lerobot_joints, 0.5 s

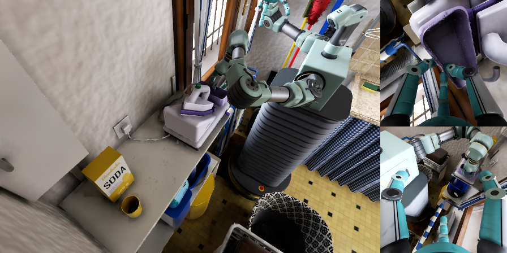R joints 92 22 -25 95 -94 122 -128, 351 -43 342, -32 79 -53, 95 22 -24, 142, tips 0 -82 147, 71 41 147, -71 41 147. L joints 121 56 -99 123 -136 137 103, 420 335 107, 19 32 -93, -6 95 31, 18, tips 0 6 145, 19 -12 151, -20 -11 151. Torso joints 440. Camera 133 1030 739, 32 -53 -79, -84 -54 2
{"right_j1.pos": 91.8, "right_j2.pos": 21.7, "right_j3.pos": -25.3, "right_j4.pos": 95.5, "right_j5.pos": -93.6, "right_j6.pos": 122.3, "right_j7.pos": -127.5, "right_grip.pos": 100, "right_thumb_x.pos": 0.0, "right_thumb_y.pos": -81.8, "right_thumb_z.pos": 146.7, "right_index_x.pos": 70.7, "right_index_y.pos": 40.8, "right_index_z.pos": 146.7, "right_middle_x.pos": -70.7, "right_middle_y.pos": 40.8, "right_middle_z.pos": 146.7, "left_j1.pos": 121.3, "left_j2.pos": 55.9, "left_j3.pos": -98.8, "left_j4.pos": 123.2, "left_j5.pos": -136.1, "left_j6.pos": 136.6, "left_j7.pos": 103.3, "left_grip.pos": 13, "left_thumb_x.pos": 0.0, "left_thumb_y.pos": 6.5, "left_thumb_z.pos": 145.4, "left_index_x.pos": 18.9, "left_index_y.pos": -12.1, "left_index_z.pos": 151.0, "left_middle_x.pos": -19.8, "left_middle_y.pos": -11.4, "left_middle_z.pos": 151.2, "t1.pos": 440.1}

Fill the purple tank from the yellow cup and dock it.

{"right_j1.pos": 91.8, "right_j2.pos": 21.7, "right_j3.pos": -25.3, "right_j4.pos": 95.5, "right_j5.pos": -93.6, "right_j6.pos": 122.3, "right_j7.pos": -127.5, "right_grip.pos": 100, "right_thumb_x.pos": 0.0, "right_thumb_y.pos": -81.8, "right_thumb_z.pos": 146.7, "right_index_x.pos": 70.7, "right_index_y.pos": 40.8, "right_index_z.pos": 146.8, "right_middle_x.pos": -70.7, "right_middle_y.pos": 40.8, "right_middle_z.pos": 146.8, "left_j1.pos": 120.5, "left_j2.pos": 56.1, "left_j3.pos": -99.1, "left_j4.pos": 123.5, "left_j5.pos": -136.5, "left_j6.pos": 136.3, "left_j7.pos": 103.5, "left_grip.pos": 3, "left_thumb_x.pos": 0.0, "left_thumb_y.pos": 1.3, "left_thumb_z.pos": 143.4, "left_index_x.pos": 18.0, "left_index_y.pos": -8.7, "left_index_z.pos": 150.0, "left_middle_x.pos": -19.6, "left_middle_y.pos": -8.5, "left_middle_z.pos": 150.8, "t1.pos": 440.1}
